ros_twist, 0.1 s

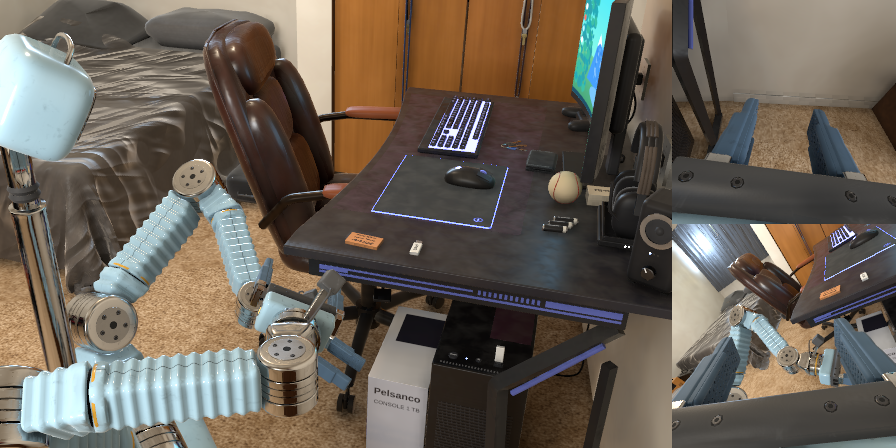R 297 -253 920, 47 88 -7, 80 -46 -38, 94. L 445 -135 616, 54 -76 -36, -82 -58 1, 50. Camera -54 -1049 1473, 40 79 -47, 89 -45 0

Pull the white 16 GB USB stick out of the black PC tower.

right_twist: {linear: {x: 0.000, y: 0.000, z: 0.000}, angular: {x: 0.00, y: 0.00, z: 0.00}}
right_gripper: {position: 0.094}
left_twist: {linear: {x: 0.164, y: -0.026, z: -0.138}, angular: {x: -0.27, y: -0.37, z: 0.62}}
left_gripper: {position: 0.050}
